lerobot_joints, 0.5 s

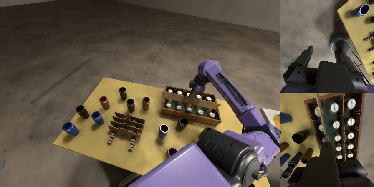R joints 144 119 51 115 -54 -138 9, 338 -527 188, 2 2 -100, 71 -71 0, 2. L joints 171 89 28 123 -29 -133 84, 379 376 303, 0 0 -100, 0 -100 0, 94. Torso joints 768. Base. Head -29 49. Camera 118 -38 702, 58 -32 -75, -48 -87 0
{"right_j1.pos": 144.5, "right_j2.pos": 119.5, "right_j3.pos": 50.9, "right_j4.pos": 114.8, "right_j5.pos": -53.5, "right_j6.pos": -138.5, "right_j7.pos": 9.3, "right_grip.pos": 2, "left_j1.pos": 170.5, "left_j2.pos": 89.2, "left_j3.pos": 28.3, "left_j4.pos": 122.9, "left_j5.pos": -29.4, "left_j6.pos": -133.4, "left_j7.pos": 84.0, "left_grip.pos": 100, "t1.pos": 768.4, "forward.pos": 0.0, "left.pos": 0.0, "turn_left.pos": 0.0, "pan.pos": -29.0, "tilt.pos": 48.7}

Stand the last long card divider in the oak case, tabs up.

{"right_j1.pos": 143.1, "right_j2.pos": 120.9, "right_j3.pos": 52.4, "right_j4.pos": 110.5, "right_j5.pos": -57.7, "right_j6.pos": -136.3, "right_j7.pos": 1.7, "right_grip.pos": 0, "left_j1.pos": 170.5, "left_j2.pos": 89.1, "left_j3.pos": 28.3, "left_j4.pos": 122.9, "left_j5.pos": -29.3, "left_j6.pos": -133.5, "left_j7.pos": 84.1, "left_grip.pos": 100, "t1.pos": 767.7, "forward.pos": 0.2, "left.pos": 0.0, "turn_left.pos": 0.0, "pan.pos": -28.9, "tilt.pos": 48.7}
